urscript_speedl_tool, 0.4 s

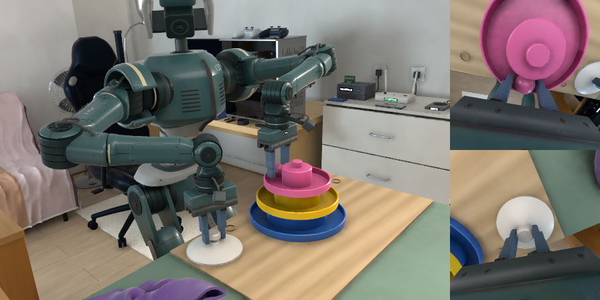R -51 478 805, 1 100 1, -88 1 -48, 30. L 120 397 987, 0 100 -1, -70 -1 -71, 47. Base. Camera 526, -2 32 95, 100 5 0

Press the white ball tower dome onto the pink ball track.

speedl(in_tool([-0.003, -0.012, -0.065, 0.00, 0.00, -0.02]), a=5) # right
rq_move(255) # right
speedl(in_tool([0.000, 0.000, -0.029, 0.00, 0.00, 0.00]), a=5) # left
rq_move(146) # left
set_base([0.000, 0.000, 0.000])
